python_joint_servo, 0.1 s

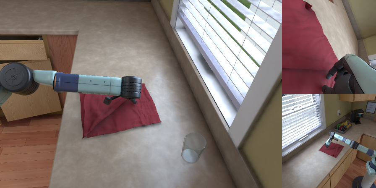R joints 104 -67 126 39 95 86 -120, 270 723 930, 7 38 -92, -92 38 9, 6, tips 14 32 124, 15 63 126, 6 43 74, -10 41 66, -22 40 59. Camera 808 187 1614, -51 56 -65, 70 72 7
arm.servo_j([1.809, -1.171, 2.198, 0.673, 1.662, 1.509, -2.100])
arm.gripper.move(0.006)
arm.move_thumb(0.014, 0.032, 0.124)
arm.move_index(0.015, 0.063, 0.126)
arm.move_middle(0.006, 0.043, 0.074)
arm.move_ring(-0.010, 0.041, 0.066)
arm.move_little(-0.022, 0.040, 0.059)

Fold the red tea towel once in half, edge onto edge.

arm.servo_j([1.796, -1.174, 2.191, 0.678, 1.656, 1.493, -2.093])
arm.gripper.move(0.016)
arm.move_thumb(0.016, 0.023, 0.125)
arm.move_index(0.015, 0.067, 0.125)
arm.move_ring(-0.010, 0.041, 0.065)
arm.move_little(-0.021, 0.040, 0.058)
